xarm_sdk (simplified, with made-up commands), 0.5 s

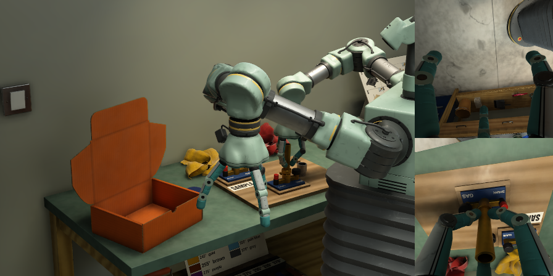R 462 -212 100, 0 0 -100, 88 48 0, 14, tips 0 -14 146, 13 8 146, -14 8 146. L 183 581 334, 0 0 -100, 0 -100 0, 142, tips 0 82 147, 71 -41 147, -71 -41 147. Base. Camera -419 1669 913, 50 -80 -33, -85 -53 0
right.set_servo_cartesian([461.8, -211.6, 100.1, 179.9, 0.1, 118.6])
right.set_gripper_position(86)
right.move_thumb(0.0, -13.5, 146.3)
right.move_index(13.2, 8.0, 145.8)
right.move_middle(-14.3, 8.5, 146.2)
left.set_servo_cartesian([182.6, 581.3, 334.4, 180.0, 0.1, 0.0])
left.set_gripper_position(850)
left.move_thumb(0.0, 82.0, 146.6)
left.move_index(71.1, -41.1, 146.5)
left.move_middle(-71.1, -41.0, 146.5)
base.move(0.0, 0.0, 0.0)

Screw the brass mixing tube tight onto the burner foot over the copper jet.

right.set_servo_cartesian([461.8, -210.8, 98.9, 180.0, 0.2, 64.0])
right.set_gripper_position(0)
right.move_thumb(0.0, -0.8, 139.7)
right.move_index(-1.7, 1.2, 136.7)
right.move_middle(2.5, -1.2, 136.5)
left.set_servo_cartesian([182.9, 581.1, 334.4, 179.9, 0.1, 0.0])
